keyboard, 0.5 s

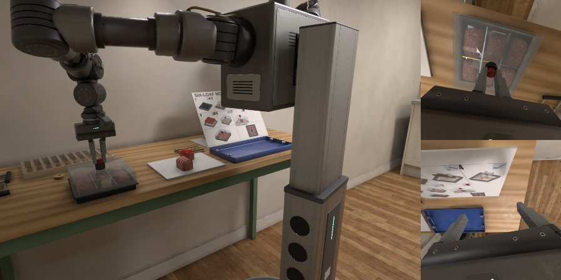R 273 75 1454, 0 100 0, 71 0 71, 110. L -365 260 782, 0 100 0, -84 0 -55, 17. Base. Camera 1237, 0 25 97, 100 2 0

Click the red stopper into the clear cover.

L> r5 x17
